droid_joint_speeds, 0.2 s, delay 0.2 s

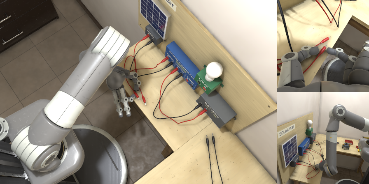R joints -16 66 27 116 115 -91 104, 481 97 23, 40 -68 -62, -78 -60 16, 22, tips 0 -24 158, 30 124 157, 0 21 160, -30 125 157. Torso joints 843. Base. Camera 272 -275 1388, 15 26 -95, 85 -52 0

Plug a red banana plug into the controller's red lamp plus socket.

[0.00, 0.05, -0.03, -0.03, -0.05, 0.02, 0.01, 0.86, 0.000, 0.000, 0.000, 0.000, 0.000, 0.000, 0.000, 0.000, 0.000, 0.000, 0.000, 0.000, 0.000, 0.000, 0.000, 0.00]
